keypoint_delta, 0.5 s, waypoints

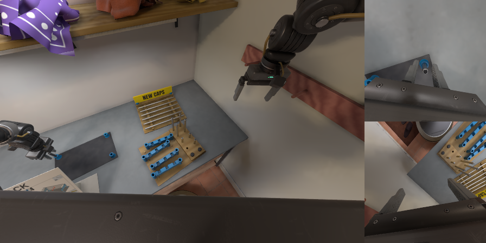R 265 335 345, 0 100 0, -100 0 2, 110. L -777 713 259, -26 97 0, -2 0 100, 34. Base. Head 1 54. Camera 775, 0 82 57, 100 0 0

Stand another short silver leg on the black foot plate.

R500500500 L597463504512499516489499509 B500500500
